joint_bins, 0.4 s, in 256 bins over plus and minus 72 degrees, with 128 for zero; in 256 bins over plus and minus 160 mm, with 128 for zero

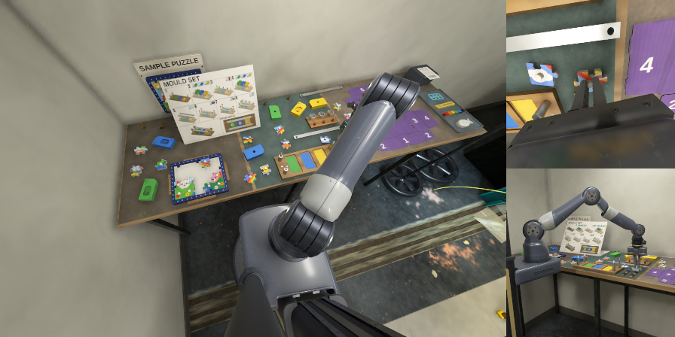R joints 43 66 54 0 60 -60, 506 -409 31, -1 0 -100, 29 -96 0, 11. Torso joints 524. Base. Camera 25 142 733, 46 -7 -89, -15 -99 0

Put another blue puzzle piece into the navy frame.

128 118 130 128 136 129 15 128 128 128 128
